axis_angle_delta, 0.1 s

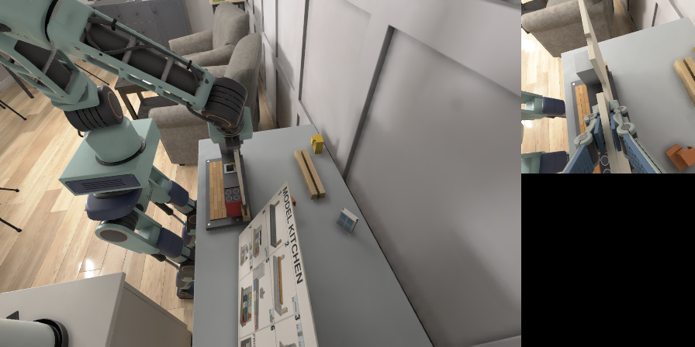R 392 -68 260, -2 60 -80, 100 4 0, 7. Base. Camera 429 -610 698, 4 68 -73, 99 -12 -5

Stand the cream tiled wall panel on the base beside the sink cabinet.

position: 0.0 -0.1 -3.0; rotation: 0.97 -0.22 -0.14 0.2; gripper: 0.0
base: 0.0 0.0 0.0
